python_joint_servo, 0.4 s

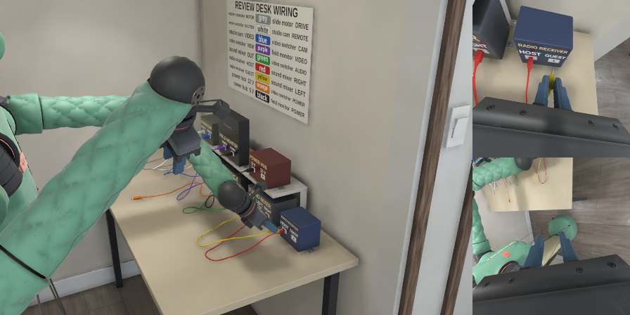R joints 114 100 -77 117 -48 104 -155, 437 -568 545, 8 52 -85, 16 -85 -50, 30. L joints 86 3 -108 85 -139 68 95, 857 -248 98, 69 -6 -72, -9 -100 0, 11. Torso joints 713. Base. Camera 198 -1352 890, 40 83 -39, 90 -44 -1
right.servo_j([1.986, 1.748, -1.352, 2.050, -0.841, 1.821, -2.707])
right.gripper.move(0.030)
left.servo_j([1.507, 0.050, -1.890, 1.479, -2.430, 1.191, 1.661])
left.gripper.move(0.011)
torso.move(0.713)
base.move(0.000, 0.000, 0.000)

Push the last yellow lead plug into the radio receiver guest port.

right.servo_j([1.988, 1.745, -1.350, 2.051, -0.839, 1.822, -2.701])
left.servo_j([1.453, -0.018, -1.916, 1.336, -2.477, 1.192, 1.723])
left.gripper.move(0.005)
torso.move(0.712)
